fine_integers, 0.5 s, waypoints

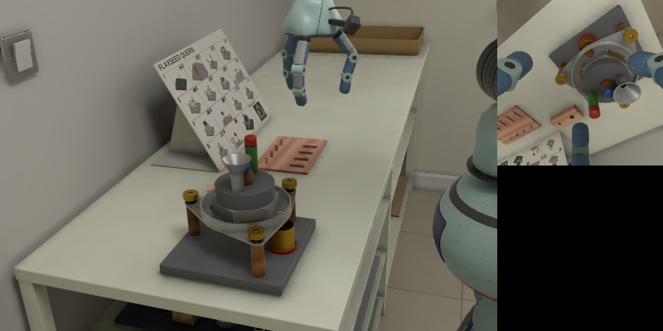R 319 117 360, 0 1 -100, 91 42 0, 89, tips 0 -53 147, 46 27 147, -45 27 147. Base. Camera 88 1029 647, 33 -85 -41, -94 -34 -5
31896,11655,35955,-16939,-26428,-70,8936,0,-5272,14678,4552,2660,14658,-4539,2658,14699,0,0,0

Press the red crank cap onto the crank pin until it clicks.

done
